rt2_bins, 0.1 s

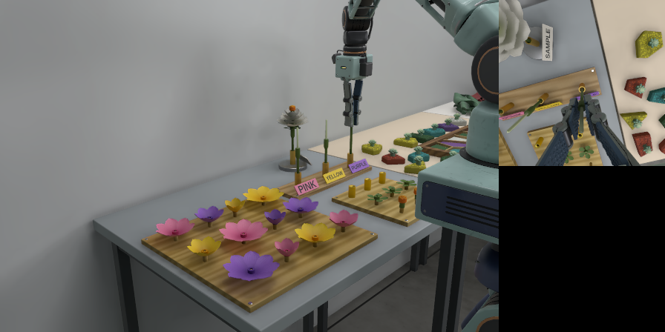R 572 -304 150, 1 0 -100, 0 -100 0, 12. Base. Camera -254 817 475, 71 -62 -32, -67 -75 -4

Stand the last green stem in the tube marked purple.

0 128 128 121 128 128 128 240 128 128 128
